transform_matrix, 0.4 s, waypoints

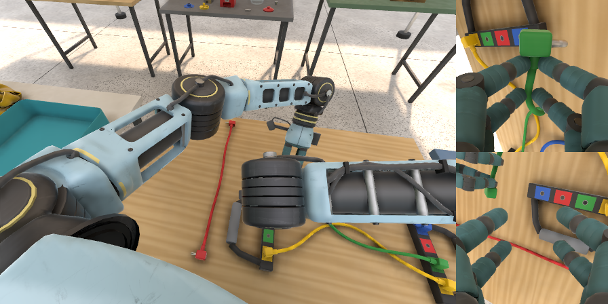R 334 54 190, 46 2 -89, -79 -45 -42, 43, tips 18 -29 131, 19 30 131, -19 29 131, -19 -29 131. L 472 54 104, -56 -9 -82, 81 12 -57, 5, tips 19 13 130, 19 -9 130, -19 -13 132, -19 8 132. Base. Camera 119 38 590, 53 31 -79, 51 -86 0
right matrix: 0.410 -0.786 0.462 0.334 -0.892 -0.452 0.022 0.054 0.191 -0.421 -0.886 0.190; gripper: 0.043; thumb: 0.018 -0.029 0.131; index: 0.019 0.030 0.131; middle: -0.019 0.029 0.131; ring: -0.019 -0.029 0.131
left matrix: -0.151 0.813 -0.562 0.472 0.988 0.125 -0.085 0.054 0.001 -0.568 -0.823 0.104; gripper: 0.005; thumb: 0.019 0.013 0.130; index: 0.019 -0.009 0.130; middle: -0.019 -0.013 0.132; ring: -0.019 0.008 0.132
base: 0.000 0.000 0.000

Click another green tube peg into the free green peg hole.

right matrix: 0.380 -0.702 0.602 0.360 -0.910 -0.402 0.105 0.051 0.169 -0.587 -0.792 0.184; middle: -0.019 0.030 0.131
left matrix: -0.464 0.536 -0.705 0.439 0.886 0.285 -0.365 0.012 0.005 -0.794 -0.607 0.137; gripper: 0.000; thumb: 0.019 0.008 0.129; index: 0.019 -0.003 0.127; middle: -0.019 -0.003 0.128; ring: -0.019 -0.003 0.127
